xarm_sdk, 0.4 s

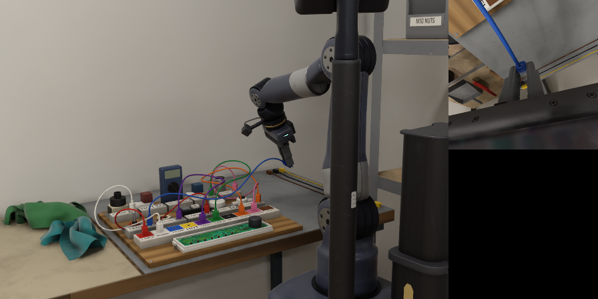R 392 -118 172, 1 -39 -92, 95 -28 13, 13. Base. Camera -724 911 547, 79 -57 -22, -59 -81 -3
arm.set_servo_cartesian([391.9, -117.9, 171.7, 171.7, 21.4, 70.2])
arm.set_gripper_position(99)
base.move(0.0, 0.0, 0.0)

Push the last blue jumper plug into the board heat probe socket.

arm.set_servo_cartesian([401.1, -31.6, 216.4, 167.8, 6.0, 54.9])
arm.set_gripper_position(0)
